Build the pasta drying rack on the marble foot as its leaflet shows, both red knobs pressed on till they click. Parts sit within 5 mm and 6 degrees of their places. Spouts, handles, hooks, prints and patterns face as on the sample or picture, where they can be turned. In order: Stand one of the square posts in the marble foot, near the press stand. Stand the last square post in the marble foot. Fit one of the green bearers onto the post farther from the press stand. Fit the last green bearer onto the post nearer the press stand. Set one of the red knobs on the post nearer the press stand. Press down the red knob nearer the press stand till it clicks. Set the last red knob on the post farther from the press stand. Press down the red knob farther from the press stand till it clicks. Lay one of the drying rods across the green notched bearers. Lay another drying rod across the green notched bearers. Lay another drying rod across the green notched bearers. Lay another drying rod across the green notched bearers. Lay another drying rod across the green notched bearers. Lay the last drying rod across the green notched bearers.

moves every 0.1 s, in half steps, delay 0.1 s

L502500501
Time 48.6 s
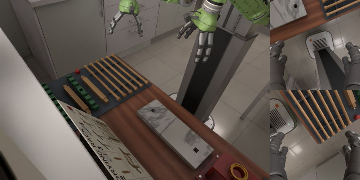C547 R499614456489598485402487486126t518426647i518574647m482574647r482426647e571580494 L564597402487599507472490595126t518574647i518426647m482426647r482574647e639568416

hold
R502498501e496512498 Le500498500
hold
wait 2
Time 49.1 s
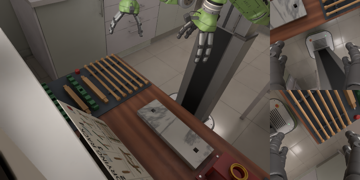C547 R499614456489598485402487486126t518426647i518574647m482574647r482426647e571582494 L564597402487599507472490595126t518574647i518426647m482426647r482574647e639568416

hold
B500499501
B500495508
B501488520
B503480533
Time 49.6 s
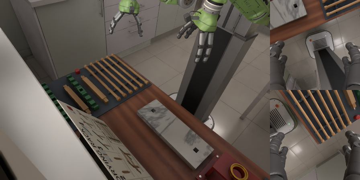C547 R499613456489598485402487485126t518426647i518574647m482574647r482426647e570581494 L564597402487599507471490595126t518574647i518426647m482426647r482574647e639568416

B504473545
B505467556
B506461565
B507457571
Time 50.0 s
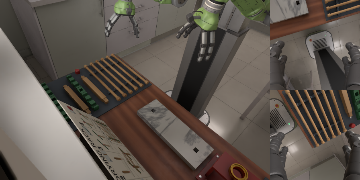C547 R493613449491598484405487473126t518426647i518574647m482574647r482426647e559581496 L565597404487599505459490591126t518574647i518426647m482426647r482574647e638568428

B507455576
B508455577
B508456576
L500500497 B507458572
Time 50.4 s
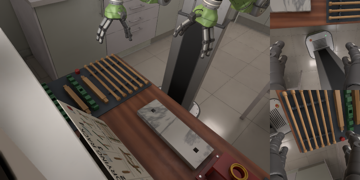C547 R486613439495598482412487455126t518426647i518574647m482574647r482426647e540581497 L566597408486599502443490581126t518574647i518426647m482426647r482574647e631568447

B506461566
B505465558
B504472548
B503479535
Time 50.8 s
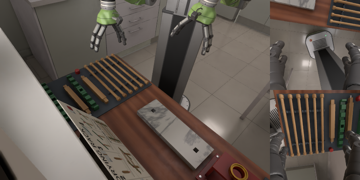C547 R480614424499598482424487436126t518426647i518574647m482574647r482426647e522581494 L565597412486599499426490566126t518574647i518426647m482426647r482574647e622568463

B502487523
B500495510
hold
hold
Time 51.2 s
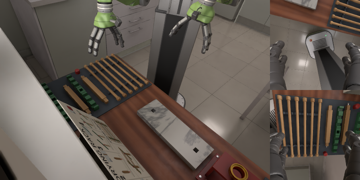C547 R479614419500598482429487431126t518426647i518574647m482574647r482426647e516581492 L564597413486599498421490561126t518574647i518426647m482426647r482574647e617568469

hold
hold
hold
hold
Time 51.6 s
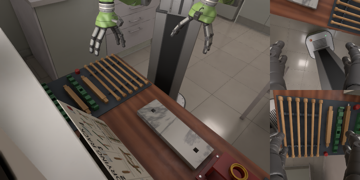C547 R481613419500598482429487431126t518426647i518574647m482574647r482426647e516581492 L566597413486599498421490561126t518574647i518426647m482426647r482574647e618568469

R500510500e500510500 L500510500e500510500
R503526501e500526500 L503526501e500526500
R503540501e500540500 L503542501e500542500
R501548502e501548502 L501550502e500548500
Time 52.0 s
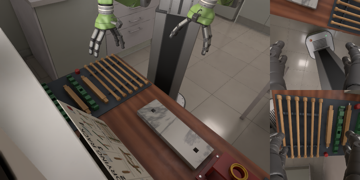C547 R480616419500598482429487431126t518426647i518574647m482574647r482426647e516584492 L565600413486599498421490561126t518574647i518426647m482426647r482574647e618570469

R501550502e501550502 L501550502e500550500
R500544500e500546500 L501544502e500546500
R500532500e499536498 L500530500e499534498
Re498520496 L500514500
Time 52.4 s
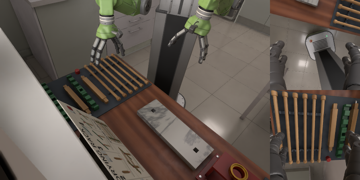C547 R480627419500598482429487431126t518426647i518574647m482574647r482426647e516594492 L565611413486599498421490561126t518574647i518426647m482426647r482574647e618581469

hold
hold
hold
hold
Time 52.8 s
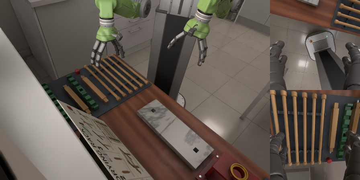C547 R480628419500598482429487431126t518426647i518574647m482574647r482426647e516597492 L565612413486599498421490561126t518574647i518426647m482426647r482574647e618583469

R507494501500496500500t500503500i500498500m500498500r500502500
R516488501501490502500t500508500i500492500m500492500r500508500
R522488500502484504500t500512500i500488500m500488500r500512500
R524492499500476504500t500510500i500489500m500489500r500511500
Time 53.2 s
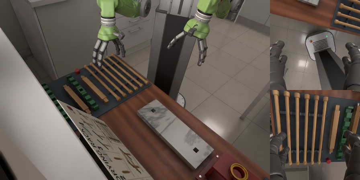C547 R482627419500598482433487427120t518432647i518568647m482568647r482432647e516596492 L565612413486599498421490561126t518574647i518426647m482426647r482574647e618583469

R526494498500468504500t500508500i500489500m500489500r500511500
R525494496501464506500t500505500i500489500m500489500r500511500
R523498497503464505500t500505500i500489500m500489500r500511500
R521498498503464505500t500506500i500489500m500489500r500511500
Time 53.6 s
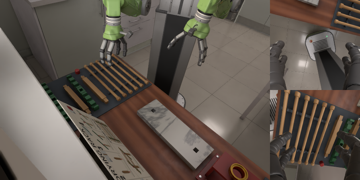C547 R488626418500599483452485414095t518443647i518554647m482554647r482446647e516595493 L565612413486599498421490561126t518574647i518426647m482426647r482574647e618583469

R522500495501462506500t500507500i500489500m500489500r500511500
R522500495501462506500t500508500i500489500m500489500r500511500
R522502495503462505500t500508500i500489500m500489500r500511500
R519504492503462505500t500509500i500488500m500488500r500512500
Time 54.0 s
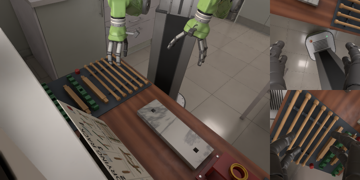C547 R492626417500599485478485404073t518452647i518540647m482540647r482460647e516593494 L565612413486599498421490561126t518574647i518426647m482426647r482574647e618583469

R510508488501462506500t500509500i500488500m500488500r500512500
R501512488500462504500t500509500i500488500m500488500r500512500
R492512489502462504500t500512499i500494499m500494499r500506499
R485510492502464504500t500512499i500495499m500495499r500505499
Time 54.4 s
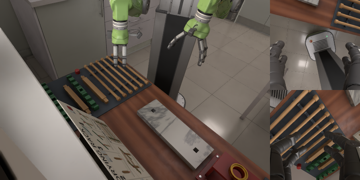C547 R494628415500599486507486401048t518463647i518527647m482527647r482473647e516593493 L565612413486599498421490561126t518574647i518426647m482426647r482574647e618583469

R481508494500464504500t500509500i500498500m500498500r500502500
R479508495501462506500t500506499i500486497m500486497r500514497
R479508495501462506500t500501500i500499500m500499500r500501500
R482508496502462504500t500503499i500497499m500497499r500503499
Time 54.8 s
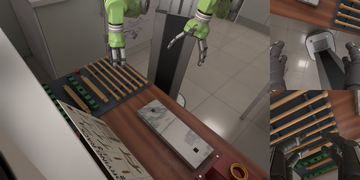C547 R490630414501599488534488407028t518475646i518518645m482518645r482482645e515592490 L565612413486599498421490561126t518574647i518426647m482426647r482574647e618583469

R480506497502462504500t500502500i500506501m500506501r500494501
R480506497501462506500t500502501
R480506497501464506500t500501501i500503501m500503501r500497501
R478506498502464504500
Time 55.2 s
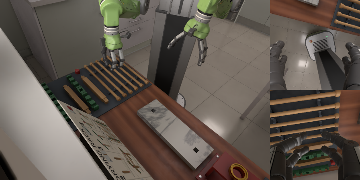C547 R485632413501599489559491420030t518476646i518523646m482523646r482478646e514591488 L565612413486599498421490561126t518574647i518426647m482426647r482574647e618583469

R478506498502462504500
R480508497502462504500
R480508497502462504500
R478506498500462504500
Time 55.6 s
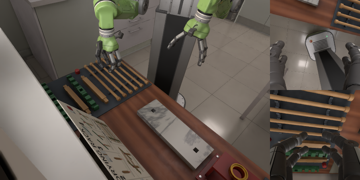C547 R481633412501600491579493439030t518477647i518523647m482523647r482477647e513590485 L565612413486599498421490561126t518574647i518426647m482426647r482574647e618583469

R478504498500462504500
R481506499502462504500
R481506499502462504500
R478506498501462502500
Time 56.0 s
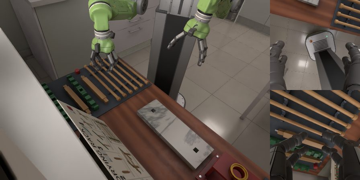C547 R476635411501600492593496464030t518477647i518523647m482523647r482477647e511589483 L565612413486599498421490561126t518574647i518426647m482426647r482574647e618583469

R478506498501462502500
R479506499500462504500
R479506499500462504500
R479506499501464502500
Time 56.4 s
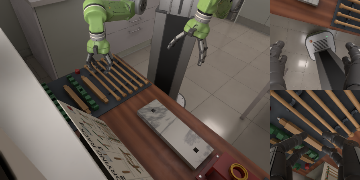C547 R472636411501600493600498492030t518477647i518523647m482523647r482477647e509588480 L565612413486599498421490561126t518574647i518426647m482426647r482574647e618583469

R481506499501464502500
R481508499501462502500
R479508499501462502500
R479508499501462502500
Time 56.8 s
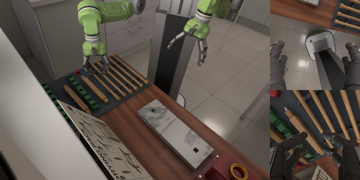C547 R467638410502600495598499519030t518477647i518523647m482523647r482477647e507587478 L565612413486599498421490561126t518574647i518426647m482426647r482574647e618583469

R481506499501462502500
R481506499501462502500
R479508499499462503500
R478510498499464503500
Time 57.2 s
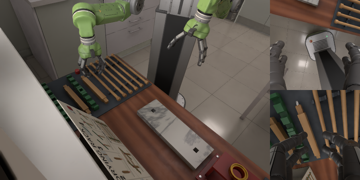C547 R463640410503600496589499546030t518477647i518523647m482523647r482477647e505586475 L565612413486599498421490561126t518574647i518426647m482426647r482574647e618583469

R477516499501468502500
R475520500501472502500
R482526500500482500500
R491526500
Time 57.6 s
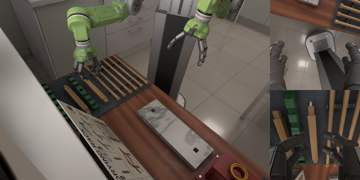C547 R458644409503600497576500565030t518477647i518523647m482523647r482477647e502585473 L565612413486599498421490561126t518574647i518426647m482426647r482574647e618583469

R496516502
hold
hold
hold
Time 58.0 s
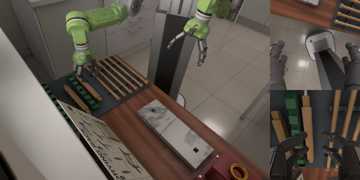C547 R457647409503600497575500566030t518477647i518523647m482523647r482477647e501587472 L565612413486599498421490561126t518574647i518426647m482426647r482574647e618583469

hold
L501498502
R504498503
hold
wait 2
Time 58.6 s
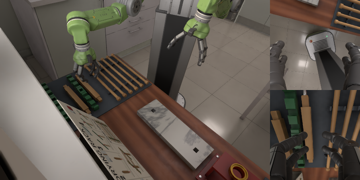C547 R457647409503600497575500566030t518477647i518523647m482523647r482477647e502587472 L565612413486599498421490561126t518574647i518426647m482426647r482574647e618583469

R497490504t500502499i500497499m500497499r500503499
R489484506t500506499i500492498m500492498r500508498
R475480513501500502500t500502500i500498500m500498500r500502500
R462482518t500499501i500501501m500501501r500499501
